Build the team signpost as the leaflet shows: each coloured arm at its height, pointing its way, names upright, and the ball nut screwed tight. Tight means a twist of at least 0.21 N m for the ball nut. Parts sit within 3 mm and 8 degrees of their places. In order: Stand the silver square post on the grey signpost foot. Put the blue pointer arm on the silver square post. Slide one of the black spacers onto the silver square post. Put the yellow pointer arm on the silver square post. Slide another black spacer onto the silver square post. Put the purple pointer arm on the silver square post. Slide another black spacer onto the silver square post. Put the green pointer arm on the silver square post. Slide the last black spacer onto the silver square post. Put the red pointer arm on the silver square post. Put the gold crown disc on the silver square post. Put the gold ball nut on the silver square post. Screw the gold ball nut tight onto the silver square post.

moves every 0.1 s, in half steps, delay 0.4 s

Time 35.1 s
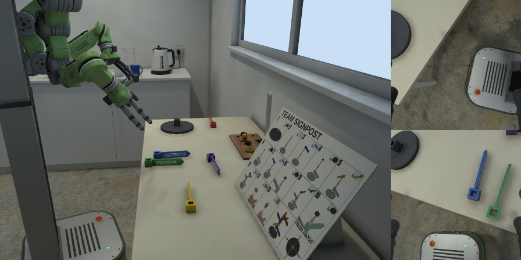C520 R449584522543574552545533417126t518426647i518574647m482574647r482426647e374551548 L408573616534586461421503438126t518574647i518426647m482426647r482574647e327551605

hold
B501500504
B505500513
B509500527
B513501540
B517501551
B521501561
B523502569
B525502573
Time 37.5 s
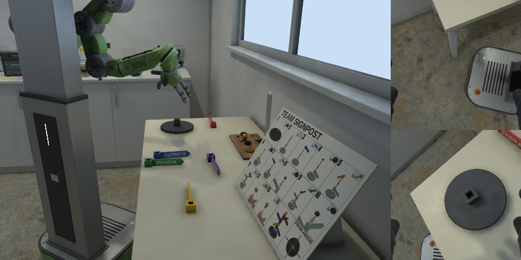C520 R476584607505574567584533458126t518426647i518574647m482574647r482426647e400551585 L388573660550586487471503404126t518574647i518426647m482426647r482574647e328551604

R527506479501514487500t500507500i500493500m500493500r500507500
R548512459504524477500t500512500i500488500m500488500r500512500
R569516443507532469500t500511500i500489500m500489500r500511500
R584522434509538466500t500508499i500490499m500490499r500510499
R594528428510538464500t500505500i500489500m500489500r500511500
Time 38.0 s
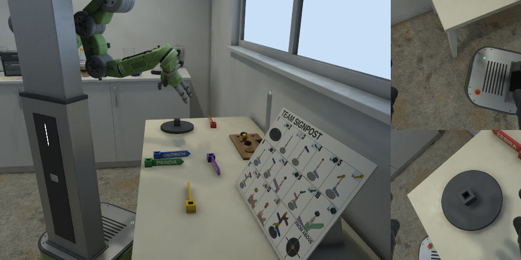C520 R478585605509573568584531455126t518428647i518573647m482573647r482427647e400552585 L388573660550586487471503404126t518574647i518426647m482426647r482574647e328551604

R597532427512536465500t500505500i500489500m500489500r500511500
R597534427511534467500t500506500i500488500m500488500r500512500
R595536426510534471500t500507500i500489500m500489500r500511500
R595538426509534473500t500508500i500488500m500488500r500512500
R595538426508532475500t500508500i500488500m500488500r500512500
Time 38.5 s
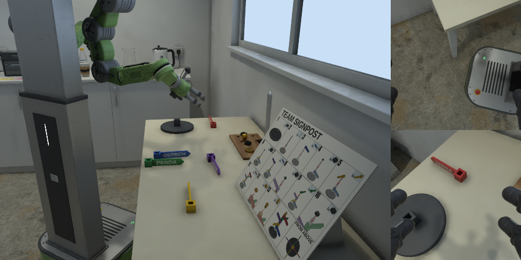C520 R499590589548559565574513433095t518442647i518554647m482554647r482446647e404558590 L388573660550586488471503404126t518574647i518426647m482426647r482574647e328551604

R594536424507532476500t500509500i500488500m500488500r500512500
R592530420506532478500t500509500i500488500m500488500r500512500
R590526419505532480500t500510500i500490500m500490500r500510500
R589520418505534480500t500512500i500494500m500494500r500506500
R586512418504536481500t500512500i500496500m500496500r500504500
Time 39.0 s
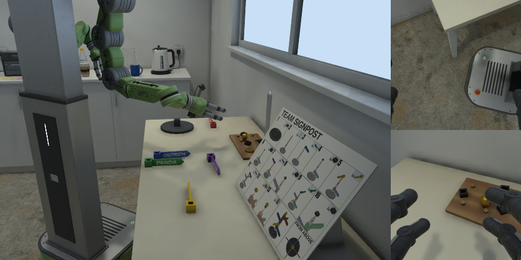C520 R526599569577538552554504416066t518454647i518536647m482536647r482464647e416564584 L388573660550586487471503404126t518574647i518426647m482426647r482574647e328551604

R579504430501534482500t500503500i500495499m500495499r500505499
R570500449500532484500t500510497i500482494m500482494r500518494
R552498471501526487500t500504500i500501500m500501500r500499500
R534498490502518492500t500508498i500494498m500494498r500506498
R516500500500510496500t500499501i500509502m500509502r500491502
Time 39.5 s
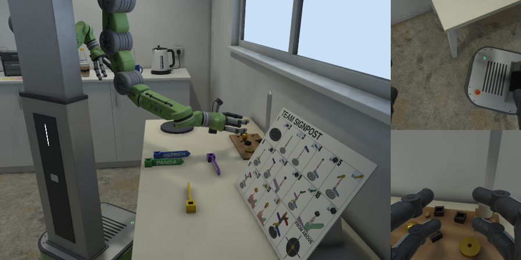C520 R550604547594519528529501404037t518472647i518525647m482525647r482476647e431567573 L389573660550586488471503404126t518574647i518426647m482426647r482574647e328551604

R505500503r500494502
hold
Ri500503501m500503501
Rr500499500
hold
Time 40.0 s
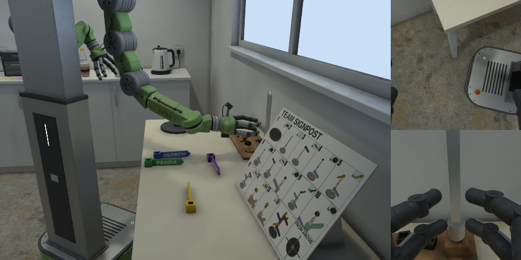C520 R561604540599511513513500401026t518477646i518519645m482519645r482481645e439567569 L389573660550586488471503404126t518574647i518426647m482426647r482574647e328551604

hold
hold
R499496502
hold
R497496501
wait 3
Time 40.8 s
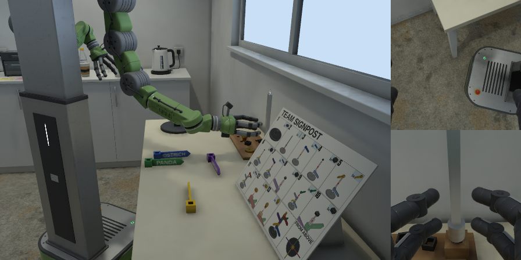C520 R561604541599511512512500401032t518476646i518524646m482524646r482476647e439567569 L389573660550586488471503404126t518574647i518426647m482426647r482574647e328551604

R510500503
R523502504501502498500
R536502505
R538506506
R534502506
R523502504
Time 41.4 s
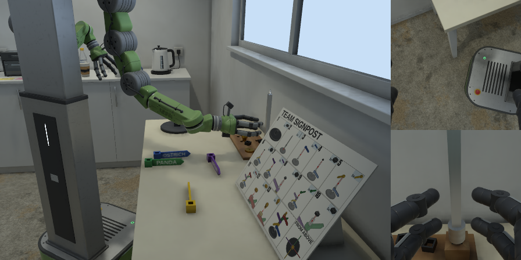C520 R563604541599511512512500401032t518476646i518524646m482524646r482476647e439567569 L388573660550586488471503404126t518574647i518426647m482426647r482574647e328551604

R511498502
hold
R497498501
hold
Rt500502500i500497500m500497500r500503500
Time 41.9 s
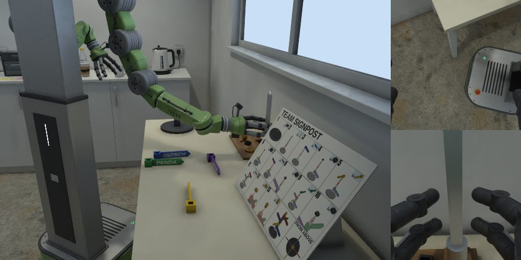C520 R571605542599510512512500401032t518476646i518524646m482524646r482476647e447565566 L389573660550586488471503404126t518574647i518426647m482426647r482574647e328551604

Rt500504500i500495500m500495500r500505500
Rt500504500r500505500
Rt500504500i500495500m500495500r500505500
Rt500504500i500495500m500495500r500505500
Rt500504500i500495500m500495500r500505500
Rt500504500i500495500m500495500r500505500
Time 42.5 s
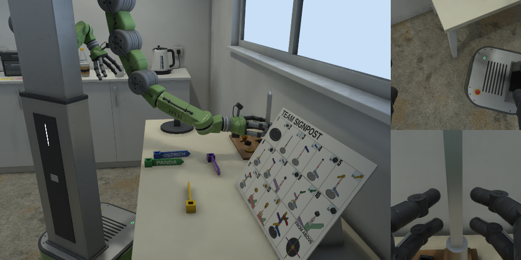C520 R571605542599510512512500401028t518478646i518522647m482522647r482478647e448565566 L389573660550586488471503404126t518574647i518426647m482426647r482574647e328551604

Rt500504500i500495500m500495500r500505500
Rt500504500i500495500m500495500r500505500
Rt500502501i500499500m500500499r500501500
Rt500510496i500484493m500484493r500517492
Rt500521489i500469482m500469482r500532481
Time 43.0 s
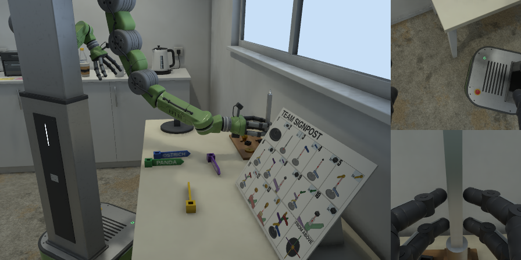C520 R571605542599510512512500401014t518484646i518515647m482515647r482486647e448565566 L389573660550586488471503404126t518574647i518426647m482426647r482574647e328551604

R499496502t500528482i500460472m500460473r500541471
R497486501t500527484r500540473
R497470501t500526484m500461474
R498446499500498500500r500539474
R494432506499494502500
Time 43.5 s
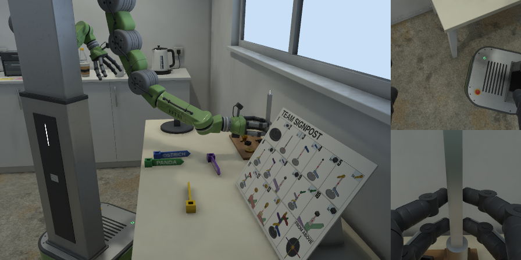C520 R571605542599510512512500401008t518488646i518512646m482512646r482488646e448565566 L389573660550586488471503404126t518574647i518426647m482426647r482574647e328551604

R470438527499476506500
R443460552500456512500
R424480569500452512500
R416492578500456507500
R413500583501460503500
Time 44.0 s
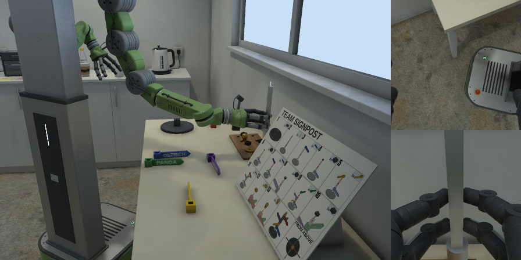C520 R571596543598511514514500401007t518489645i518512646m482512646r482489646e444565568 L389573660550586488471503404126t518574647i518426647m482426647r482574647e328551604

R411500582500462500500
R410500581501462498500
R408500580503462499500
R409498579501464498500
R408496576502464497500
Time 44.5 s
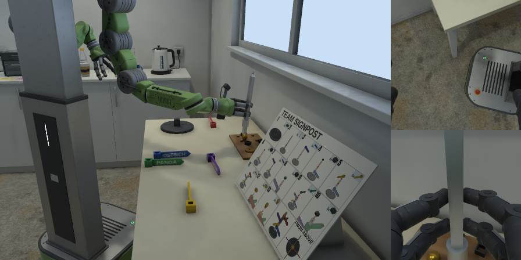C520 R552591561586519548549503413007t518489645i518512646m482512646r482489646e434565572 L389573660550586488471503404126t518574647i518426647m482426647r482574647e328551604

R406494576502462497500
R404494575501462498500
R405492574501462498500
R405492574502462497500
R405492574502462497500
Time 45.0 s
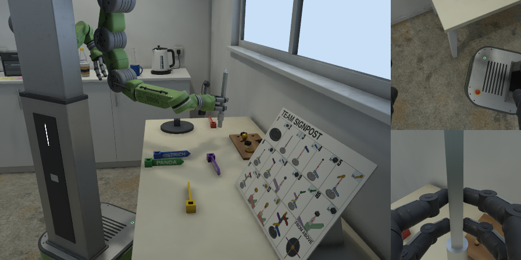C520 R527591583566519572573503432007t518489645i518512646m482512646r482489646e422565579 L389573660550586488471503404126t518574647i518426647m482426647r482574647e328551604

R407492575502460497500
R408496576504458498500
R410502572507456497500
R424508562511456497500
R443512550511458497500
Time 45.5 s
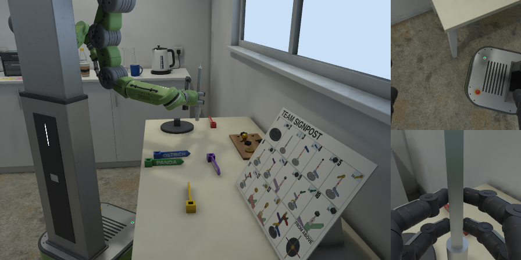C520 R502589603540519590591502459007t518489645i518512646m482512646r482489646e411563585 L388573660550586488471503404126t518574647i518426647m482426647r482574647e328551604

R468512530510468499500
R486510512508480498500
R496506502505490499500
R497504501
R499500502502498501500
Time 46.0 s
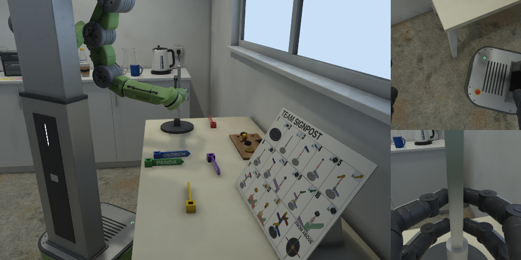C520 R480590621505514599600501495007t518489645i518512646m482512646r482489646e407562584 L388573660550586488471503404126t518574647i518426647m482426647r482574647e328551604

hold
hold
hold
hold
hold
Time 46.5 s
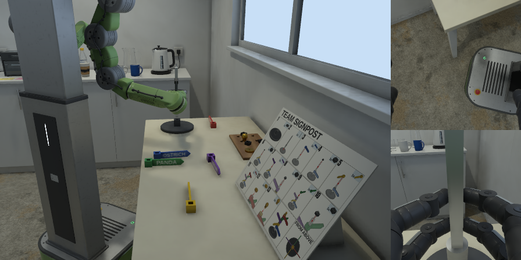C520 R478592623495510599600501505007t518489645i518512646m482512646r482489646e410563582 L388573660550586488471503404126t518574647i518426647m482426647r482574647e328551604

R499500497
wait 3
R499504502499500497500
R498510503
R499512502
R500512500
R500514500
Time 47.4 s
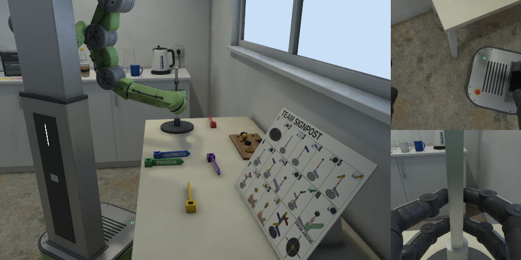C520 R478592623495510599600501505007t518489645i518512646m482512646r482489646e411563582 L388573660550586488471503404126t518574647i518426647m482426647r482574647e328551604

R498518499
R498526499
R498532499
R500532500
R500524500498502499500
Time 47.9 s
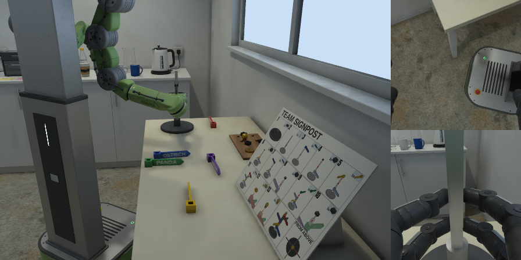C520 R478596623495510599600500505007t518489645i518512646m482512646r482489646e411564582 L388573660550586488471503404126t518574647i518426647m482426647r482574647e328551604

R500512500
hold
hold
R498500499t500520490i500468482m500469483r500531483
Rt500507497i500488496m500489496r500511496
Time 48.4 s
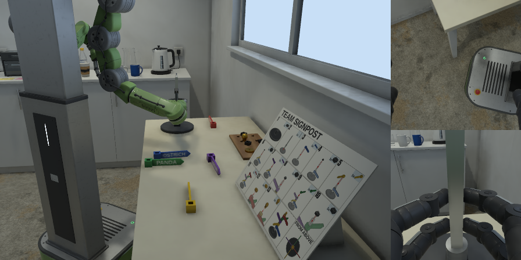C520 R478604623495510599600499505007t518489645i518512646m482512646r482489646e414565581 L388573660550586488471503404126t518574647i518426647m482426647r482574647e328551604

Rt500499500i500501500m500500501r500499500
Rt500499500m500501500
Rt500499499i500501499m500501499r500499499
Rt500499499i500501499m500502499r500499499
Rt500495500i500506500m500505500r500494500
Rt500491501i500510500m500509500r500490500
Rt500493501i500507500m500507500r500492500
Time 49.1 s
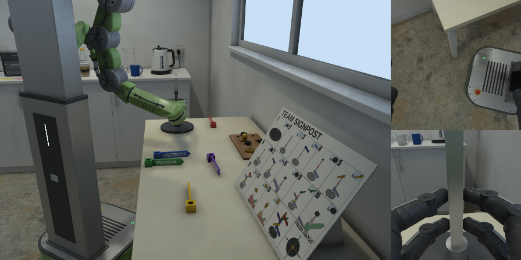C520 R478604623496511599600499504012t518486646i518514647m482514647r482486647e414565581 L388573660550586488471503404126t518574647i518426647m482426647r482574647e328551604

Ri500504500m500504500r500496500
hold
hold
hold
hold
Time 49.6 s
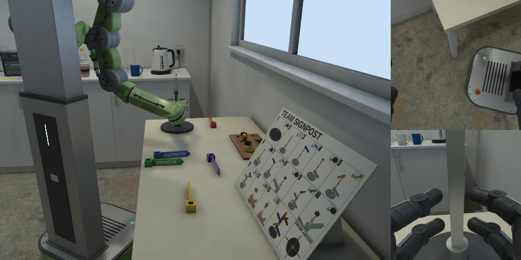C520 R478604623496511599600499504028t518478646i518522646m482522646r482478646e414565581 L388573660550586488471503404126t518574647i518426647m482426647r482574647e328551604

hold
R501498487
R501496470497500501500
R501494456484502507500
R501494447468506514500
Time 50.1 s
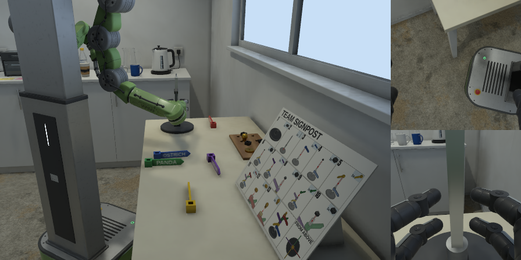C520 R478604623496511599600499504029t518478646i518523646m482522646r482477646e414565581 L388573660550586488471503404126t518574647i518426647m482426647r482574647e328551604

R501494440454512519500
R499496434445518523500e473488521
R496500428442524524500e475490522
R496502425442528524500e479488520
R495506422443530525500e480488518
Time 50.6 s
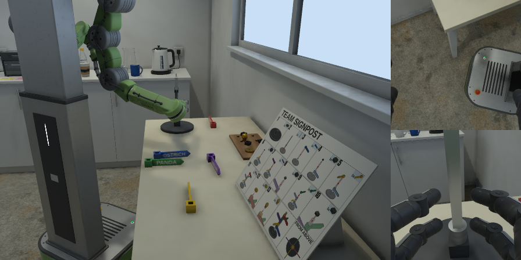C520 R478604614497522598600505502029t518478646i518523646m482523646r482477646e414564583 L389573660550586488471503404126t518574647i518426647m482426647r482574647e328551604

R495508418445534523500e482492515
R492510416446538521500e479496516
R491508413447540519500
R490510411449542519500
R489512405453546521500
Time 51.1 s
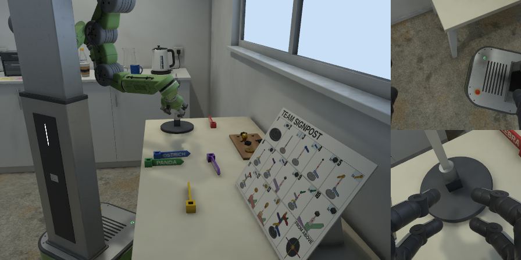C520 R478605594507567574594520472029t518478646i518523646m482523646r482477646e407561588 L388573660550586488471503404126t518574647i518426647m482426647r482574647e328552605

R491512397456550523500
R496514390460550525500
R498518387465552528500
R500522391469552528500
R504526411475546527500
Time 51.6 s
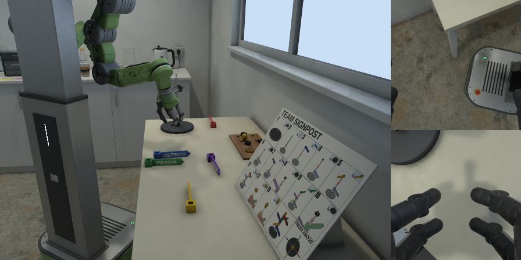C520 R475609570512594532572515432029t518478646i518523646m482523646r482477646e404560591 L388573660550586488471503404126t518574647i518426647m482426647r482574647e328552605

R506530439481536524500
R504526465487526518500
R502520485491516511500
R499510497494508506500
R500504500
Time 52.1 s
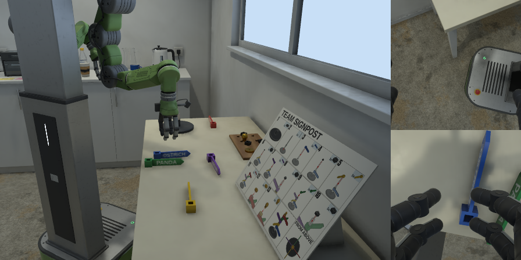C520 R474615541494600503531504405029t518478646i518523646m482523646r482477646e416563584 L388573660550586488471503404126t518574647i518426647m482426647r482574647e328552605

hold
hold
hold
R499508502
R499518502
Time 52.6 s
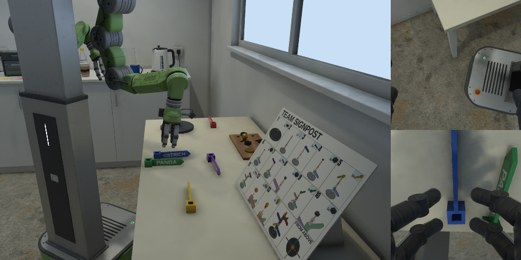C520 R474620536484599498517500402029t518478646i518523646m482523646r482477646e420563580 L388573660550586488471503404126t518574647i518426647m482426647r482574647e328552605

R500528500
R499536502
R499536502498502499500
R500532500
R500524500
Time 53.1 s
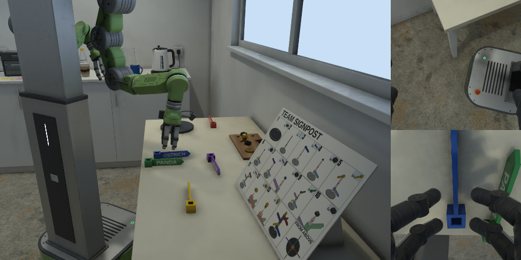C520 R474622536484599497518500402029t518478646i518523646m482523646r482477646e420564580 L388573660550586488471503404126t518574647i518426647m482426647r482574647e328552605

R500516500
R499508502
R497502501
hold
hold
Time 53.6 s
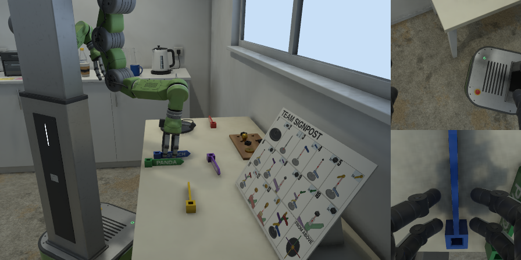C520 R474631536484599497517500401029t518478646i518523646m482523646r482477646e420565580 L388573660550586488471503404126t518574647i518426647m482426647r482574647e328552605

Rt500502500i500498500m500498500r500502500
Rt500504500i500496500m500496500r500504500
Rt500504500
R500500500t500504500i500496500m500496500r500504500
Rt500504500i500496500m500496500r500504500
Rt500504500m500496500r500504500
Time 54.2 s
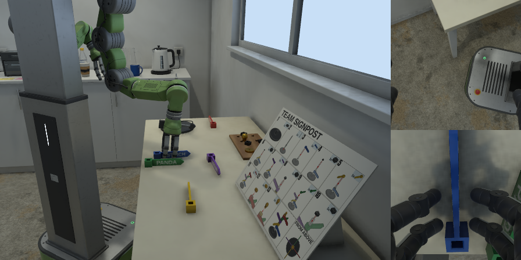C520 R474631536485599497517499401027t518479646i518522646m482522646r482478646e420565581 L388573660550586488471503404126t518574647i518426647m482426647r482574647e328552605

Rt500504500i500496500m500496500r500504500
Rt500504500i500496500m500496500r500504500
Rt500504500m500496500r500504500
Rt500504500i500496500m500496500r500504500
Rt500504500i500496500m500496500r500504500
